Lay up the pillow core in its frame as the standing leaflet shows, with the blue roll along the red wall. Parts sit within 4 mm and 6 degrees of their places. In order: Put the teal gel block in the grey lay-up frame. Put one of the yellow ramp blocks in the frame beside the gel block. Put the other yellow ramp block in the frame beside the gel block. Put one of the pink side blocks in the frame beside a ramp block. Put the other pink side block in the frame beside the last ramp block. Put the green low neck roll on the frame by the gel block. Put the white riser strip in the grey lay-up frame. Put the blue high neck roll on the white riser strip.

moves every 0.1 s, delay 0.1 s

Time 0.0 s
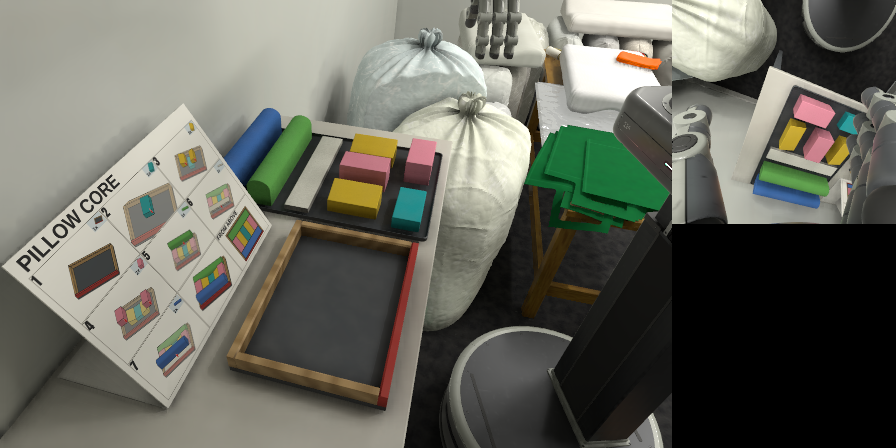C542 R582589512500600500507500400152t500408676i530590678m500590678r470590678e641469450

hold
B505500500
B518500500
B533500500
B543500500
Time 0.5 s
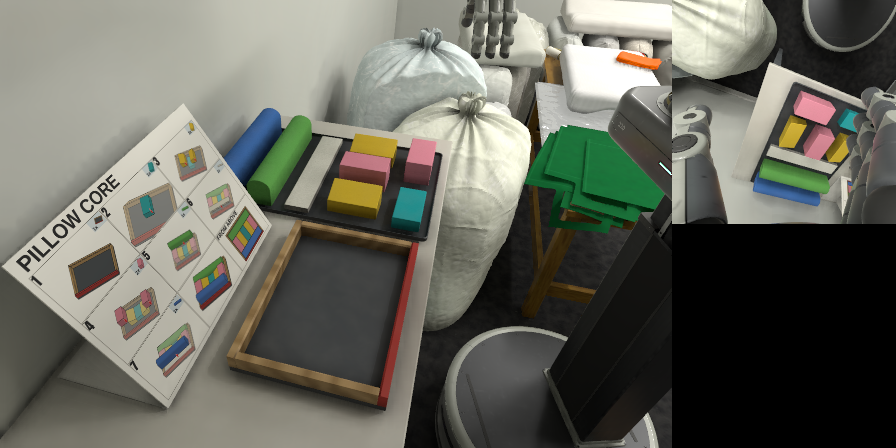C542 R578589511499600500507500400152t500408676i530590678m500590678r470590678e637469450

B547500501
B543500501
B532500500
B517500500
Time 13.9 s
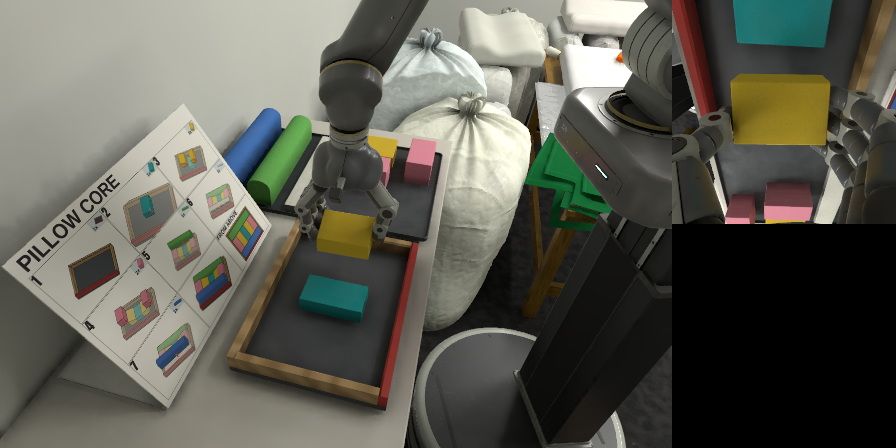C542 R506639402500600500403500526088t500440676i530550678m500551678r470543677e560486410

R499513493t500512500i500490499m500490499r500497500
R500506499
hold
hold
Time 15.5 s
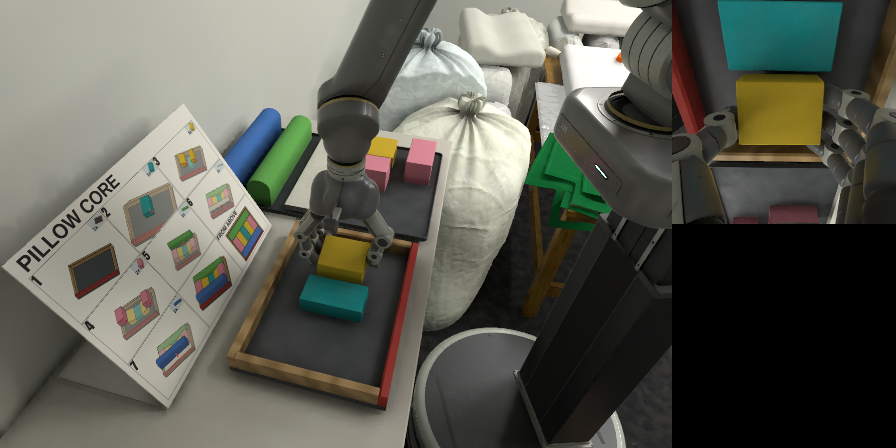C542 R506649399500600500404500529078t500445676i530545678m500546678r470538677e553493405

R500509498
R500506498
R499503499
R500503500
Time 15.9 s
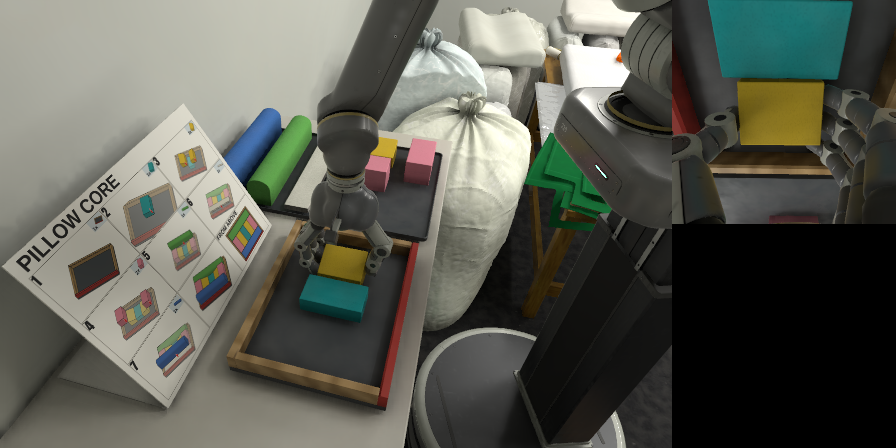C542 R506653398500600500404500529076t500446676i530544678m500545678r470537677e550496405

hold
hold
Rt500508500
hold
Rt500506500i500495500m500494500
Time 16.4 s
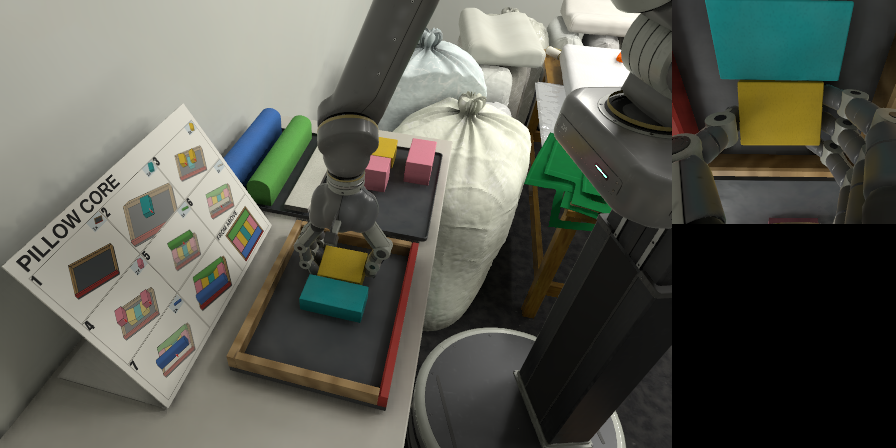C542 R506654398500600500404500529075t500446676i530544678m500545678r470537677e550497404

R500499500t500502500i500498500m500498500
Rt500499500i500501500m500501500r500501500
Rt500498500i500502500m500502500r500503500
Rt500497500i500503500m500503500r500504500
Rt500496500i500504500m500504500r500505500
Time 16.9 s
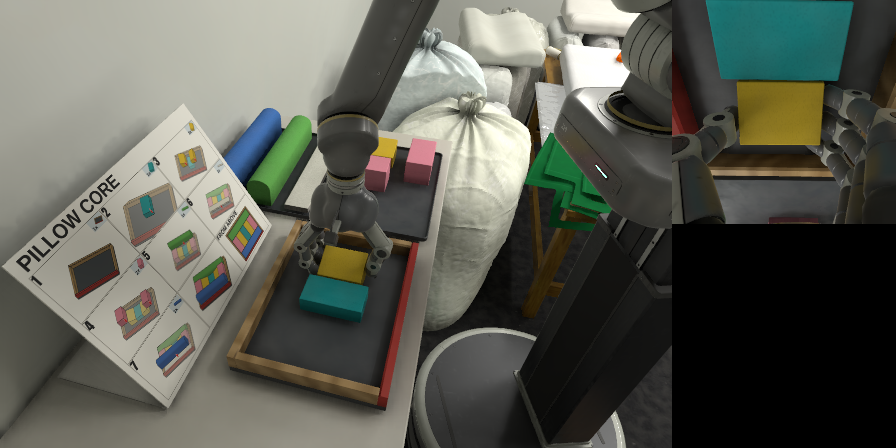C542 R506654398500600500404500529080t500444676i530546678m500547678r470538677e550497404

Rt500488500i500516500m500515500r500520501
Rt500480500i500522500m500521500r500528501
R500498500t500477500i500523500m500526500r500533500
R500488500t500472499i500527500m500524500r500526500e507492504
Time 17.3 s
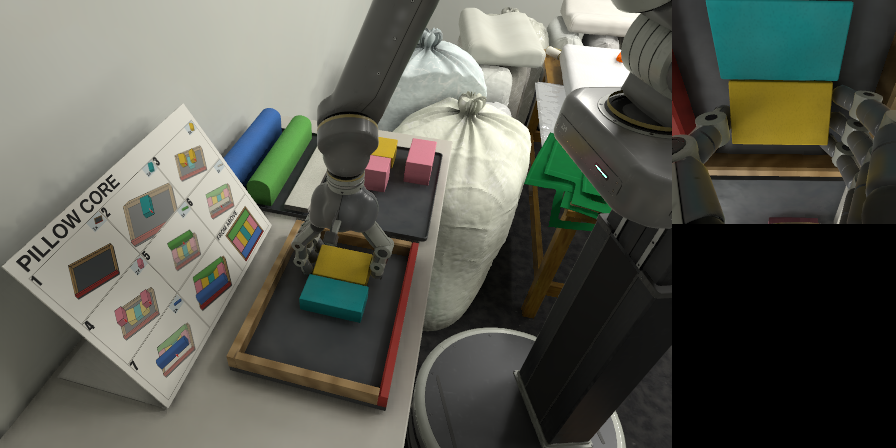C542 R506654398500600500404500529109t500431676i530563679m500563679r470560679e550497405

R501477501t500482500m500515500r500521499e514484506
R502468507t500493499i500512499m500511499r500511499
R503466516t500500499r500506499
R504474534
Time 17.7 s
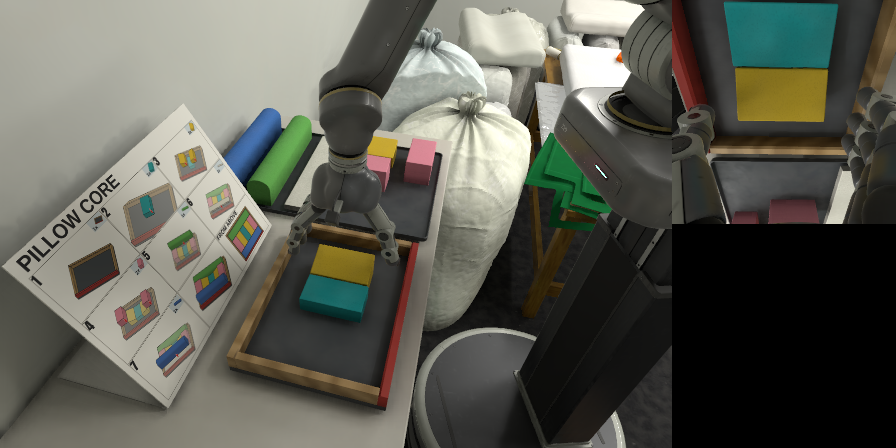C542 R506643400500600500404500529149t500411676i530585678m500584678r470584678e556490407

R507485551i500501500
R509493560t500499500r500501500
R510498562500499500500
R510500562
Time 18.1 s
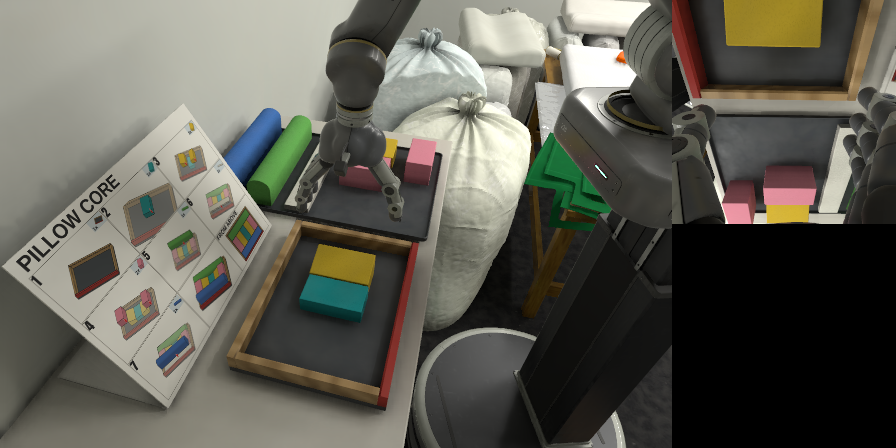C542 R509637423500600500404500529151t500412675i530586678m500586678r470586678e562484419

R510500562
R510500562500499499500
R510500562
R510500563
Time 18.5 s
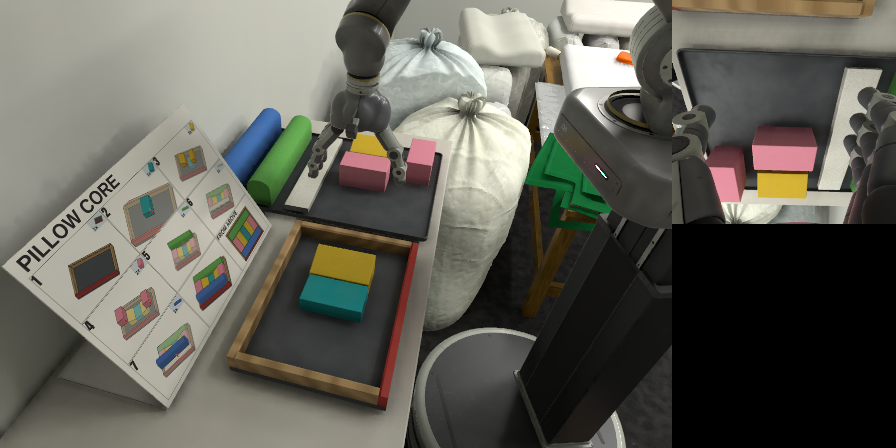C542 R514637451500600499404500527151t500412676i530586678m500586678r470586678e565484434

R510500562501499500500
R510500562
R510501562
R509502560
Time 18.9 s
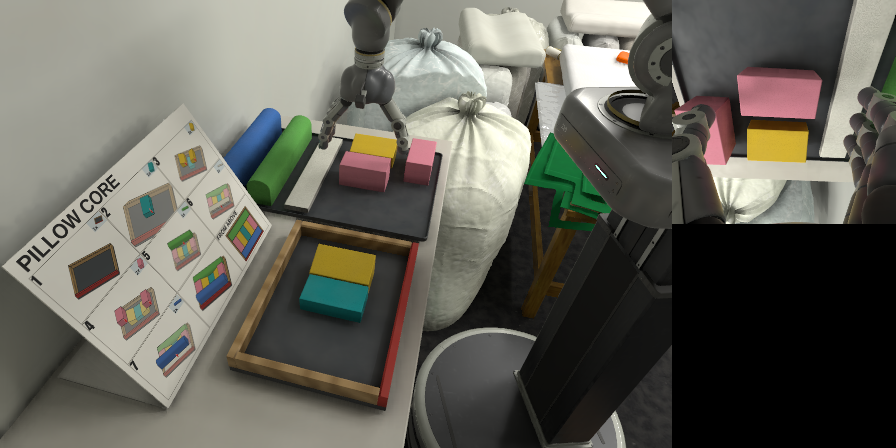C542 R518637479500600500403500526151t500412676i530586678m500586678r470586678e569487449

R509503554
R507506541
R504508527
R502506513
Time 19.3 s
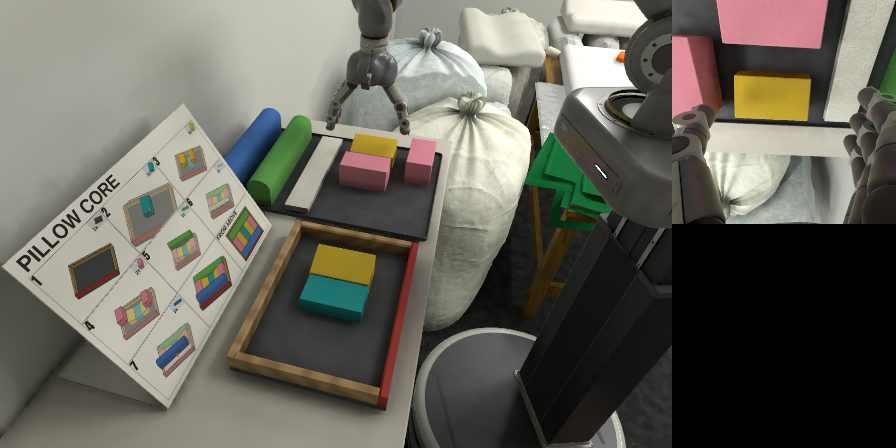C542 R522639500500600500403500526151t500412676i530586678m500586678r470586678e571493461

R500503503
R500502500
hold
hold
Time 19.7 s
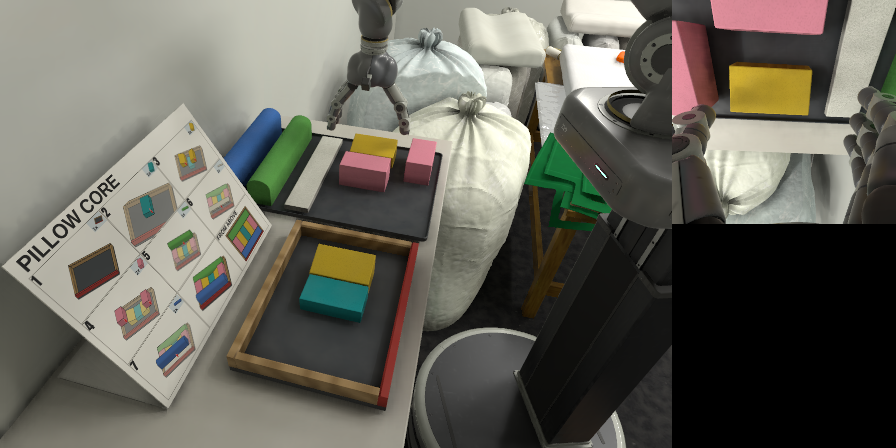C542 R522640502500600500403500526151t500412676i530586678m500586678r470586678e571495463

hold
hold
R503511498500499500500t500509500i500492500m500491500r500491500
R507522498t500513500i500488500m500488500r500487500
R509527498i500489500m500488500r500488500
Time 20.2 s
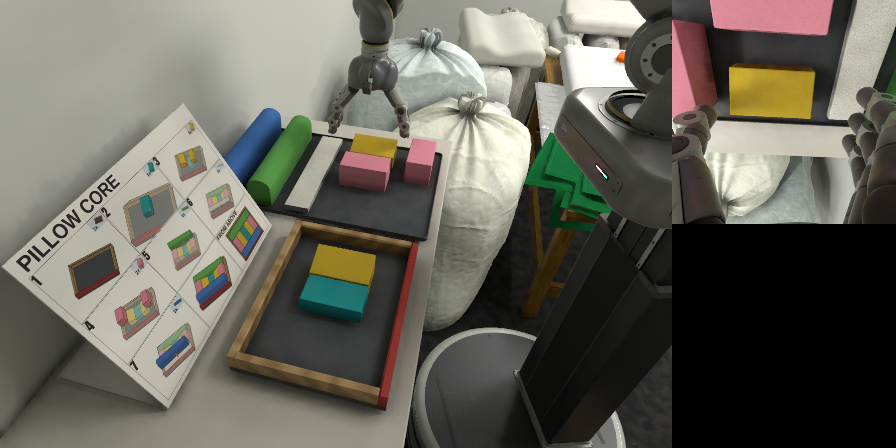C542 R523644502500600500403500525142t500416676i530582679m500581678r470581678e570496464

R508526498t500508500i500489500m500489500r500488500
R507521498t500505500i500489500m500489500r500488500
R505515499t500505500i500489500m500488500r500488500
R502507499t500506500i500489500m500489500r500488500
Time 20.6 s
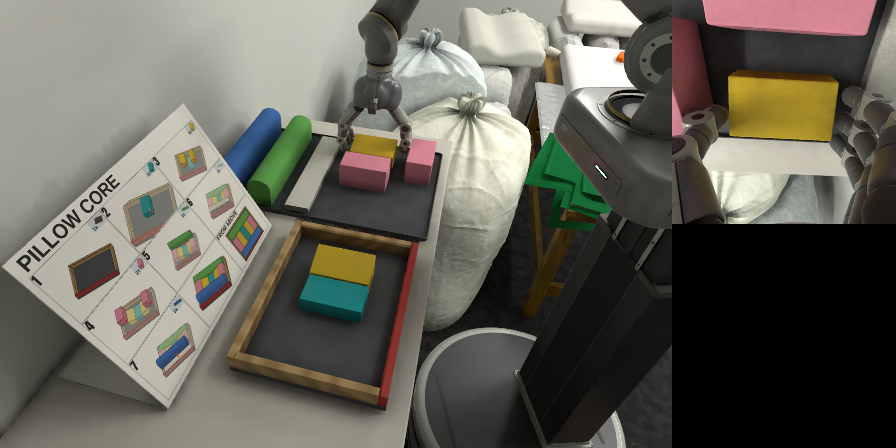C542 R526654501500600500403500525118t500426676i530567678m500567678r470566678e567501467

R501502499t500508500i500489500m500488500r500488500
Rt500509500i500489500m500488500r500488500
Rt500497500i500501500m500501500r500488500
Rt500503500i500500499m500499500r500501500
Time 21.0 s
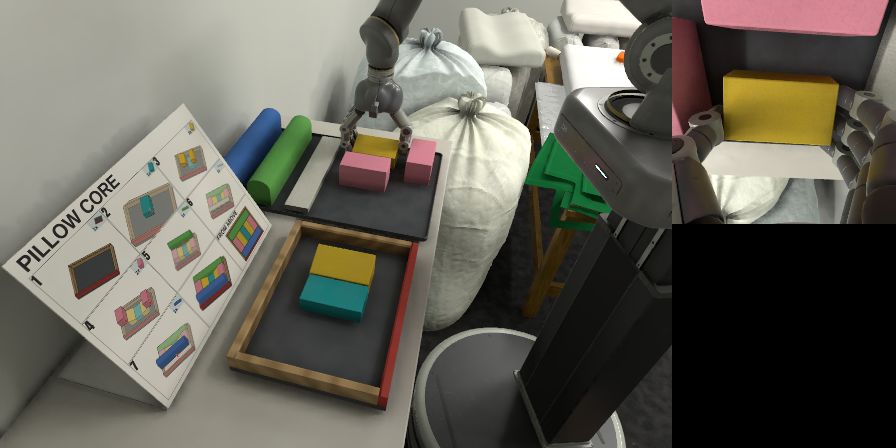C542 R526655501500600500403500525105t500430676i530559678m500558678r470552678e567502468

R500498500t500508501i500498500m500497500r500502500
R500488500t500513501i500495500m500495500r500502500
R500476499t500511501i500494500m500494500
R499463496t500514500i500488500m500488500r500494500
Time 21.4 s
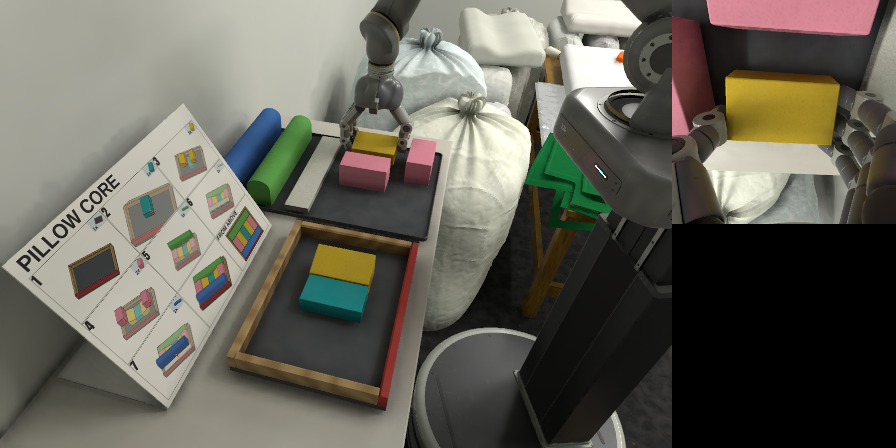C542 R526652501500600500403500525103t500433676i530560678m500559678r470552678e568501467

R498457491500498500500t500512500r500494500
R495465474500490500500t500512500i500488500m500487500r500494500e515475481
R491479456499481499500
R488490444500468499500
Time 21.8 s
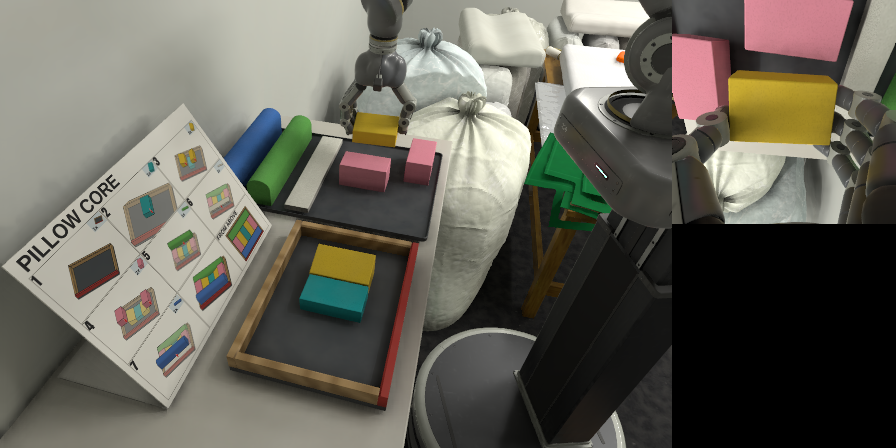C542 R525636493499600500401499515097t500436676i530556678m500556678r470546678e574489460

R487497438500458500500
R487500437500454500500
R487500438500453499500t500513500i500490499m500489499r500496499
R487500438499454499500
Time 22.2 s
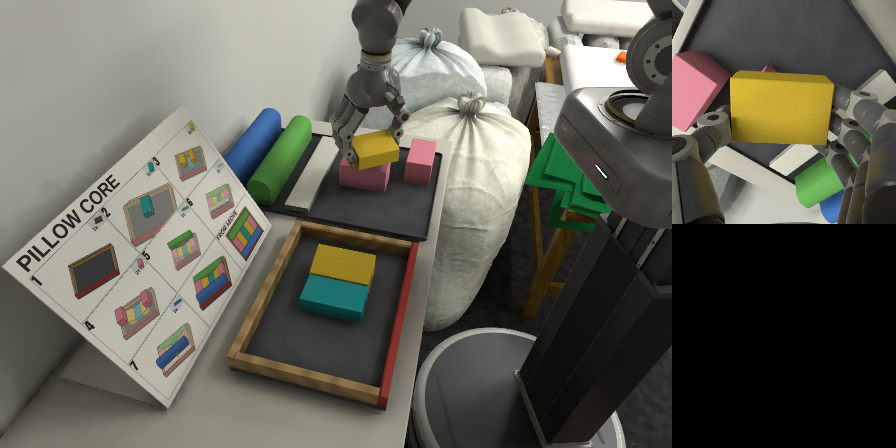C542 R519634465499600501412500452092t500438676i530553678m500553678r470545678e574484451

R488500438499454500500
R488500438500454500500
R488500438500454500500
R487500438499455500500
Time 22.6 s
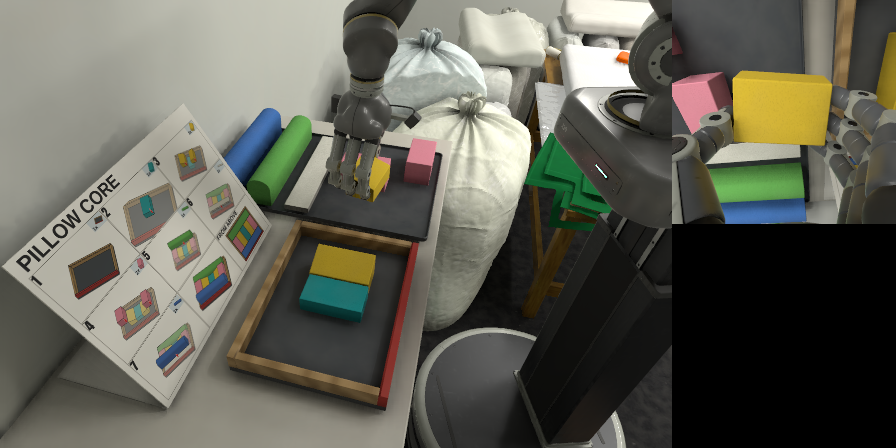C542 R514634437500600501467501406087t500440676i530551678m500551678r470541677e570484444

R487500438499455500500t500512500i500490500m500490499r500497500
R487500438500454500500
R487500438500454500500
R487500438499454500500
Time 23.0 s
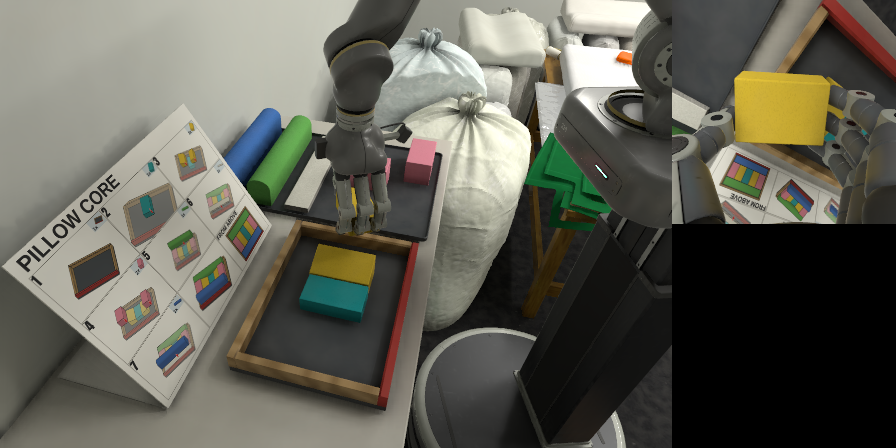C542 R508634409500600501538501408084t500442676i530549678m500549678r470539677e563487437

R488500438499455500500
R488501438499456500500
R487502438500459500500t500511499i500491499m500490499r500498500
R487507441500471501500
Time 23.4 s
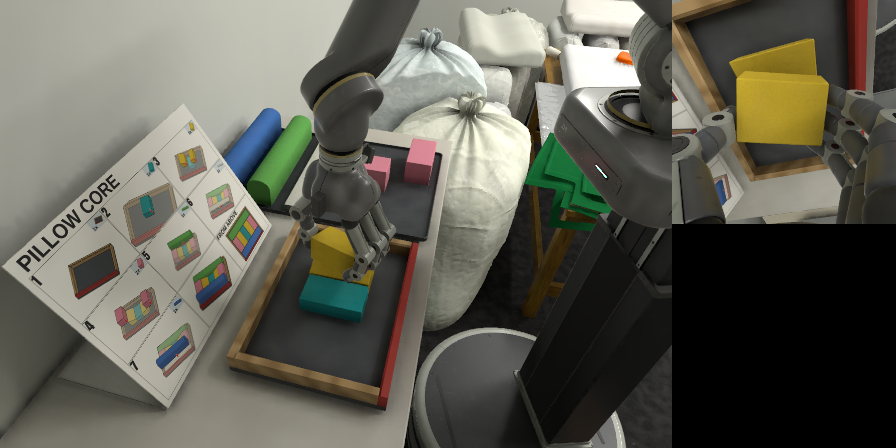C542 R503635381500600500589500454081t500443676i530548678m500548678r470539677e554494430

R489512447499485501500
R493516462499494501500
R496518479
R499513492
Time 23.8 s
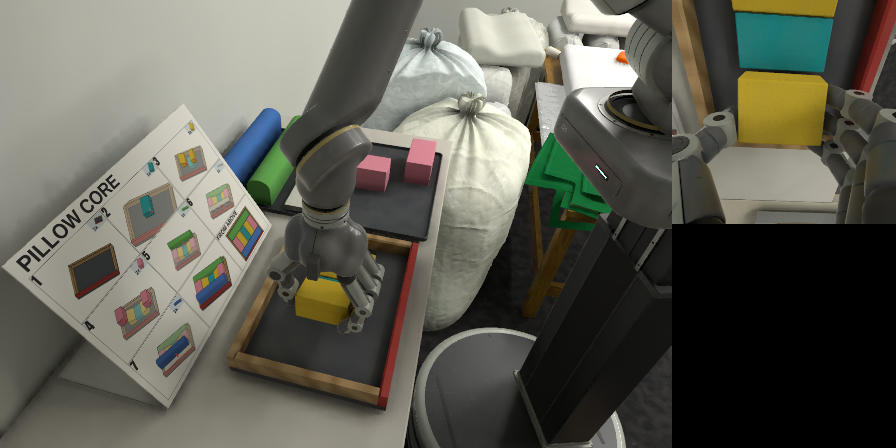C542 R498641361500600500597500475079t500445676i530547678m500547678r470537677e544503418

R500505499
R500501501t500511500i500491500m500490500r500498500
R500500501500500500500
hold
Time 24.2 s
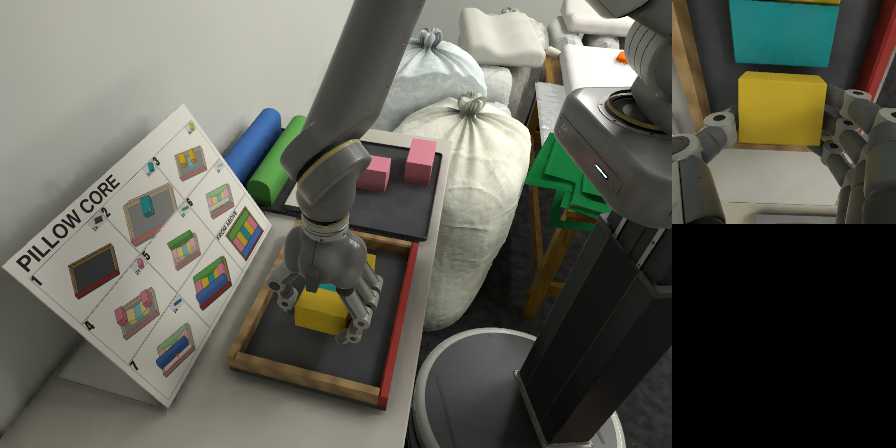C542 R498643360500600500597500474077t500445676i530546678m500545678r470536677e543506416

hold
hold
R499505501500499499500
R497511502
R497515501t500508499m500492499
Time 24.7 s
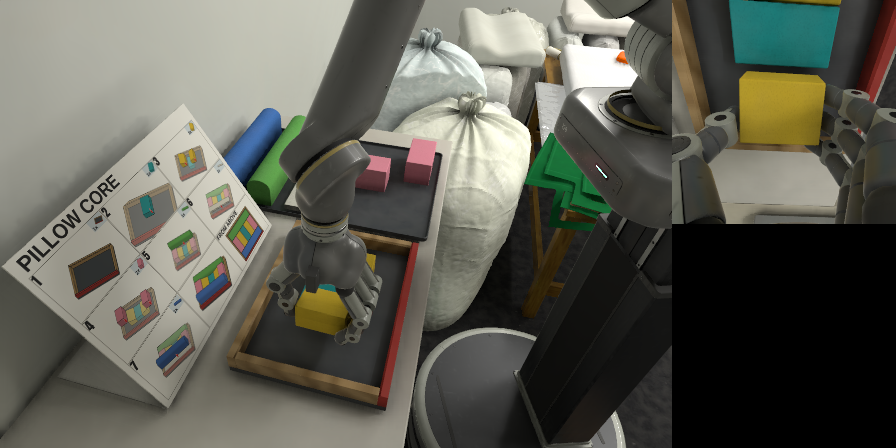C542 R498644360500600500597500475075t500446676i530545678m500545678r470535677e542507416

R499515500i500493499m500493499e493512500
R501513501t500507500i500494499r500501500
R501512503t500506500
R501509503i500495499m500494499
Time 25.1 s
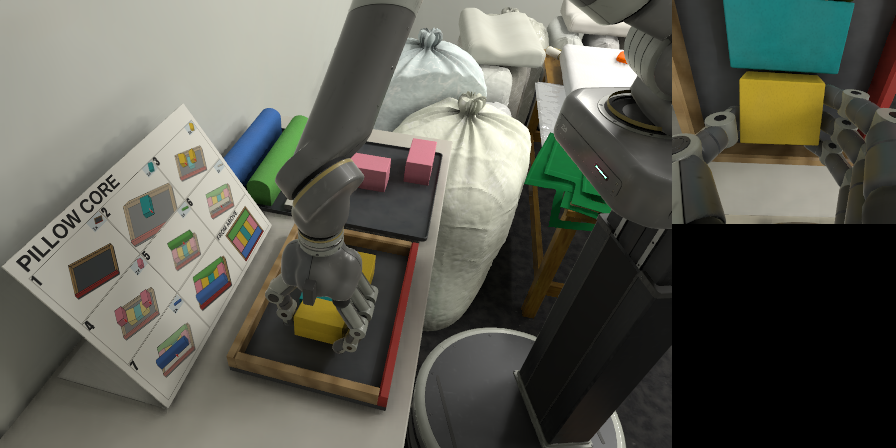C542 R497651360501600500597499475075t500446676i530545678m500544678r470535677e539512416

R500506502
R500504501
R500503500t500508499i500494499m500494499
Rt500509499m500493499r500499500
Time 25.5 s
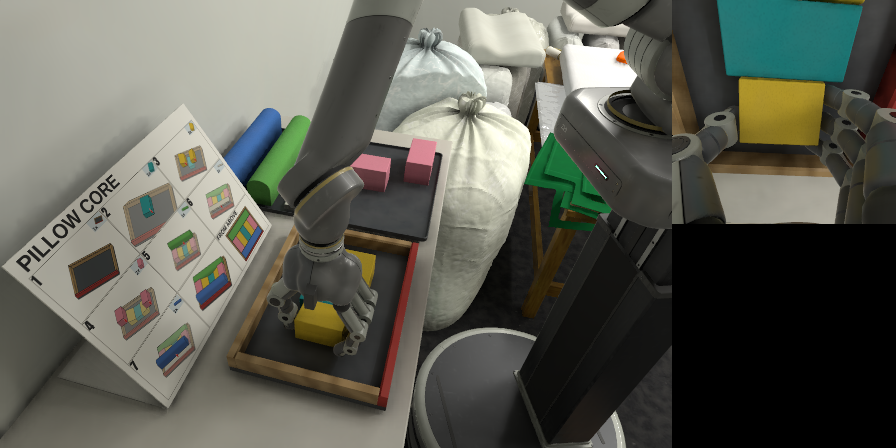C542 R497654361501600500597499475075t500446676i530545678m500544678r470536677e538513416

hold
Rt500509500
hold
Rt500506500i500496500m500495500
Rt500502500i500499500m500498500
Rt500499500i500501500m500501500r500501500
R501499500t500498500i500502500m500502500r500503500
Rt500497500i500503500m500503500r500504500
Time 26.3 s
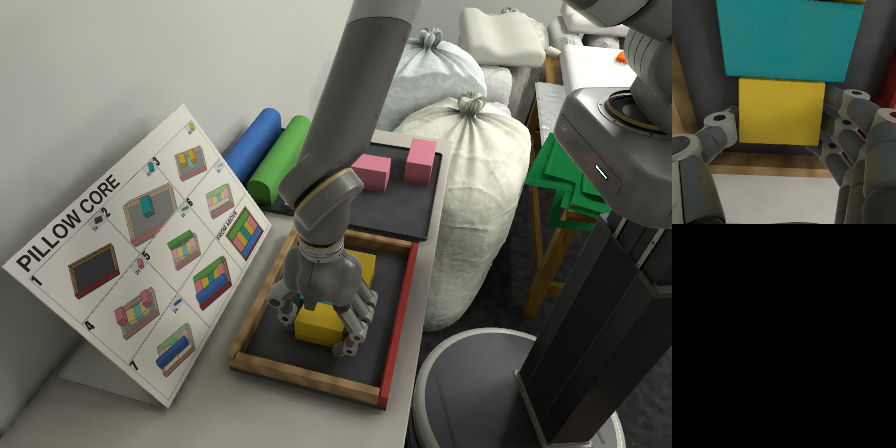C542 R497654361501600500597499475077t500445676i530545678m500545678r470535677e538513416

R500500500t500496500i500504500m500504500r500505500
Rt500488500i500515500m500515500r500521501
Rt500481500i500521500m500522500r500529501
R500498500t500478500i500522500m500523500r500534501
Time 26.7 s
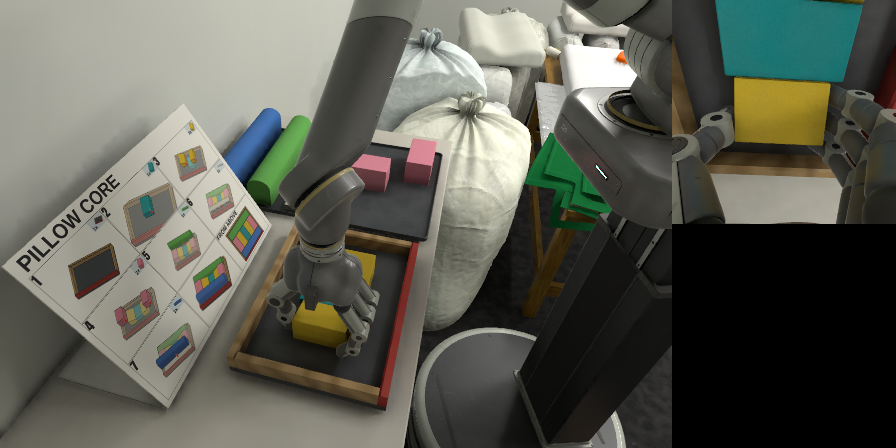C542 R498654361501600500597499475087t500440676i530551678m500551678r470543678e538513416

R500488500t500472500i500526500m500527500r500526500
R501476502t500482500m500518500r500522499
R503467508500501500500t500493499i500513499m500511499r500512499
R508465516500503500500t500500499m500504499r500507499
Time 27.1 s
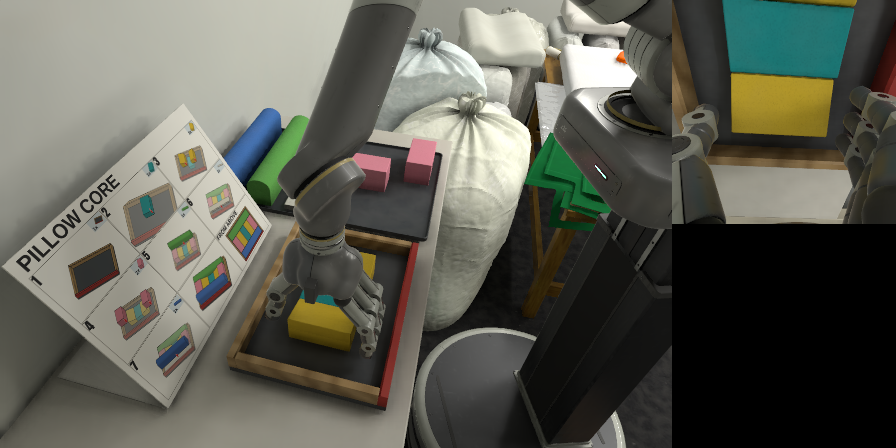C542 R498649361500600500597499475148t500412677i530582679m500582679r470579679e540510417

R516474532500509499500
R523486548500515499500i500501500
R527494556500520500500
R528498557500524500500
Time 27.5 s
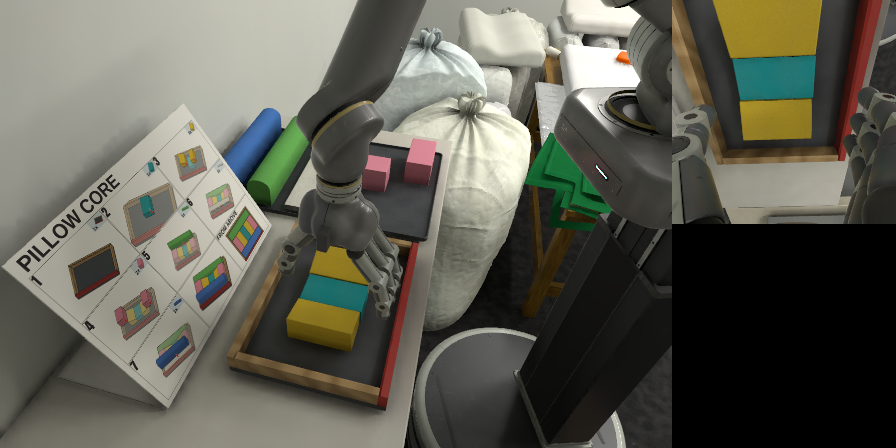C542 R504637375500600500593500462151t500412676i530586678m500586678r470586678e550497426

R528500557500525499500
R528501557500525499500
R528500558500525499500
R528499557501525499500
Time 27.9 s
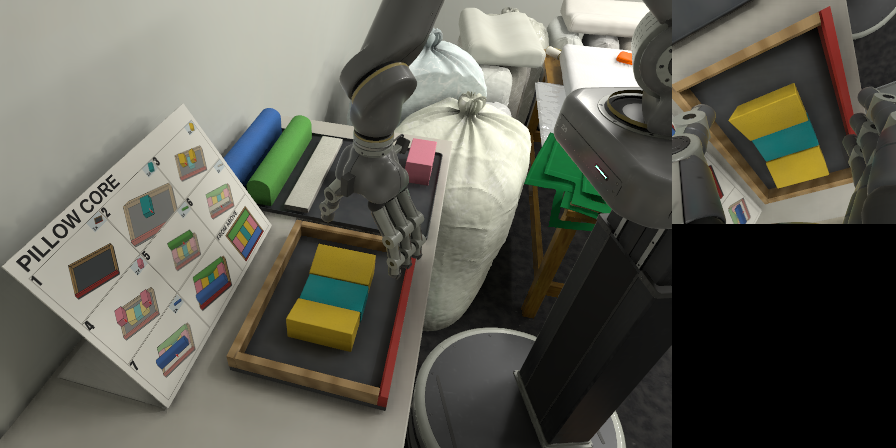C542 R517637401500600499572500430151t500411676i530586678m500586678r470586678e563487436

R528500557501525499500
R528500557501525500500
R528500557500525500500
R528500557500524499500
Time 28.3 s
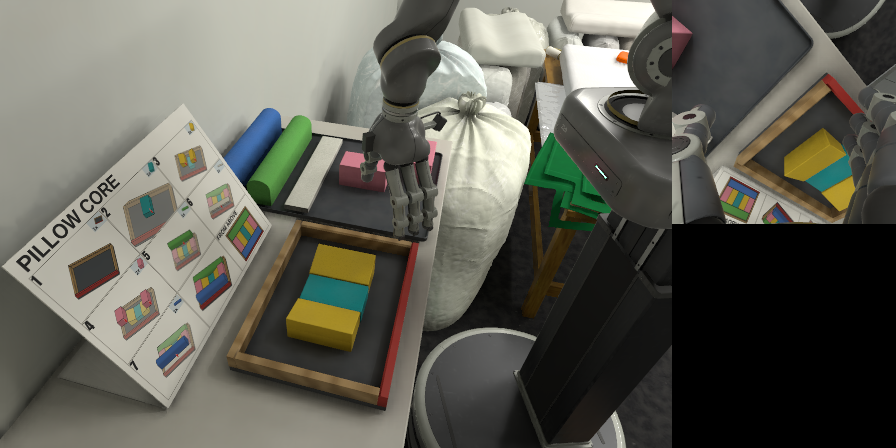C542 R529637427500600500539500408151t500411676i530586678m500586678r470586678e575481443

R528500557501524499500
R528500557501525500500
R527500557501525500500
R528500557501523499500
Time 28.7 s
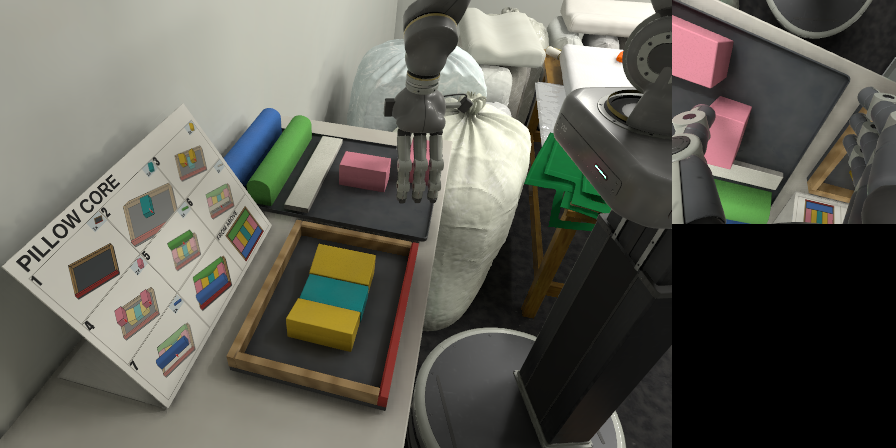C542 R542637453500600500501500400151t500411676i530586678m500586678r470586678e585479452

R527501555500516499500
R524503550500509500500
R519506538501504500500
R513508525
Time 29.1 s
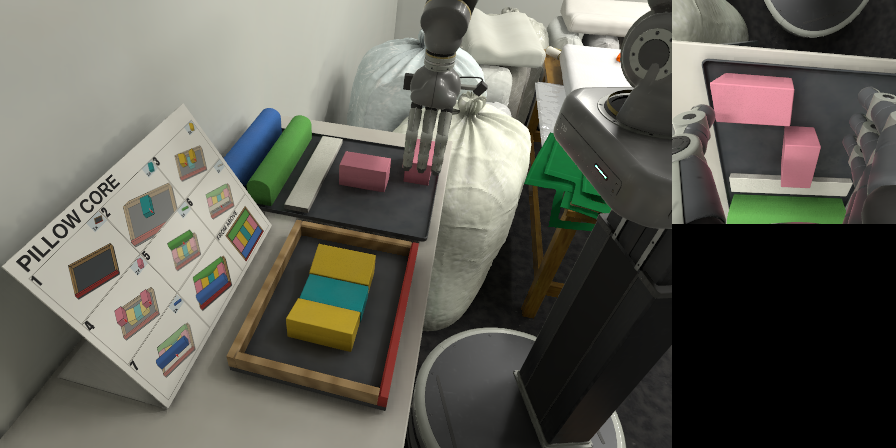C542 R554637477500600499475499403151t500411676i530586678m500586678r470586678e595480462

R505507512
R501504504
hold
hold
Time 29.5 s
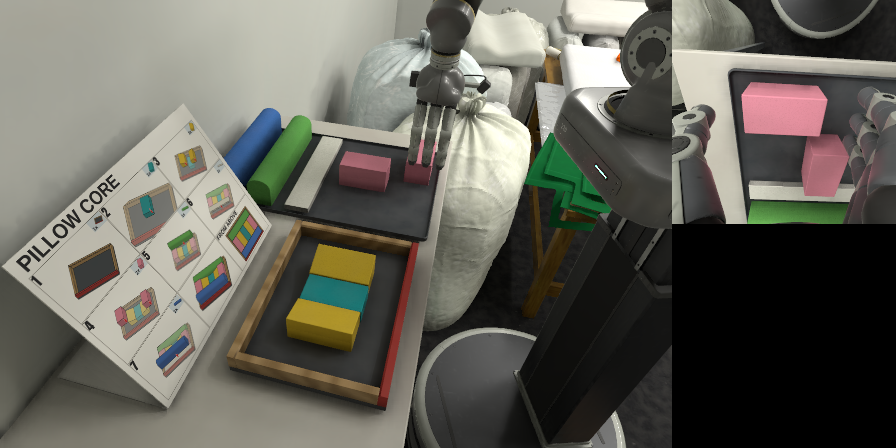C542 R557640484500600500475500403151t500411676i530586678m500586678r470586678e596482466

hold
hold
hold
R499507499t500509500i500491500m500491500r500491500
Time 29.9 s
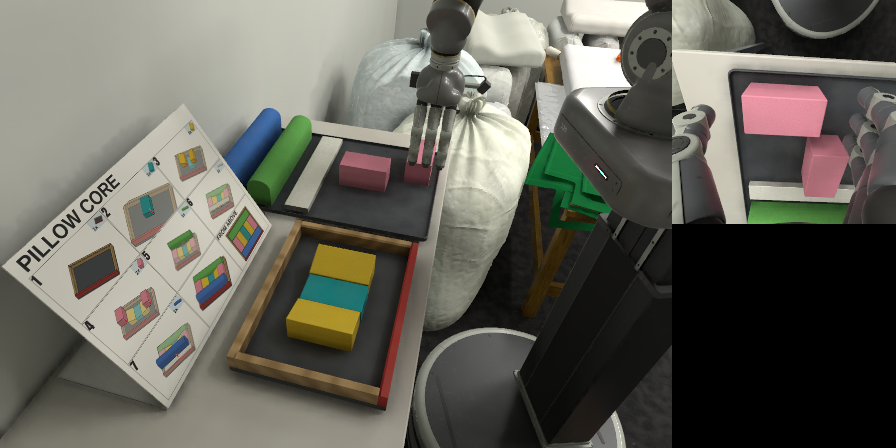C542 R557640484500600500475500403151t500411676i530586678m500586678r470586678e596482466

R499515499t500513500i500488500m500487500r500488500
R499518500i500488500m500488500r500488500
R500518500t500508500i500489500m500488500r500489500
R501514500500501500500t500505500i500489500m500488500r500488500
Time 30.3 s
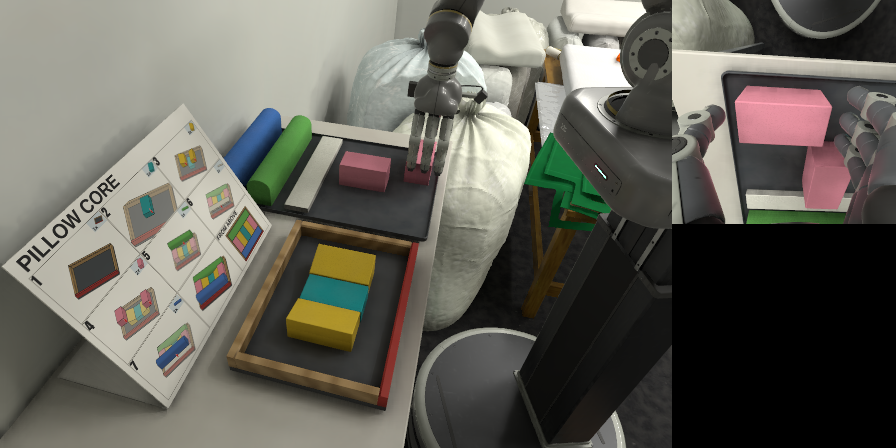C542 R557647484500600500475500403127t500423676i530574678m500573678r470573678e592486468

R500509500t500505500i500488500m500488500r500488500
R500504500t500506499i500489500m500488500r500488500
R500501500t500508499i500488500m500488500r500488500
R500500500t500509500i500488500m500488500r500488500
